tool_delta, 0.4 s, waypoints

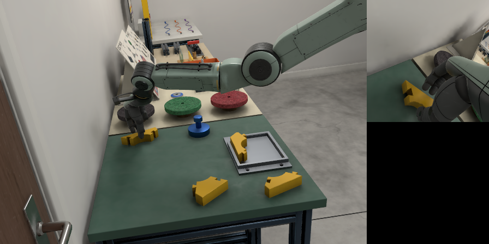R -219 539 1091, 0 100 0, -44 0 90, 37, tips 20 28 148, 30 84 150, 8 85 150, -13 49 79. Base. Camera 582, -5 43 90, 99 10 0

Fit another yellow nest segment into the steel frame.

R500500511500500500499t500500501i500500500m500499501r500500500 B500500500
